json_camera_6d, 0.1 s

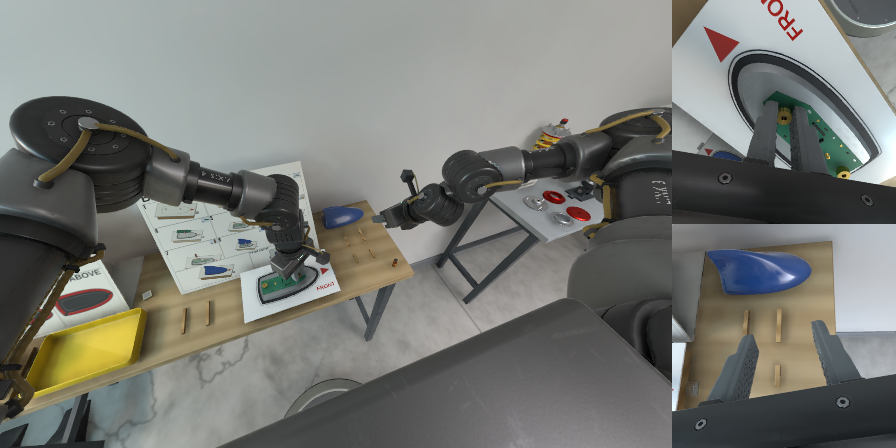R 141 -25 663, -35 7 93, 86 -39 35, 50. L -106 141 631, 0 66 75, -57 62 -54, 13. Base. Camera 625, 0 -66 -75
{"right": {"position": [0.141, -0.025, 0.663], "rotation": [-0.383, -0.920, -0.079, 0.855, -0.386, 0.346], "gripper": 0.050}, "left": {"position": [-0.106, 0.141, 0.631], "rotation": [0.818, 0.432, -0.378, -0.575, 0.616, -0.539], "gripper": 0.013}, "base": [0.000, 0.000, 0.000]}

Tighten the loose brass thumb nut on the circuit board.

{"right": {"position": [0.141, -0.025, 0.663], "rotation": [-0.383, -0.920, -0.078, 0.855, -0.386, 0.346], "gripper": 0.050}, "left": {"position": [-0.106, 0.141, 0.631], "rotation": [0.461, 0.670, -0.582, -0.887, 0.343, -0.307], "gripper": 0.009}, "base": [0.000, 0.000, 0.000]}
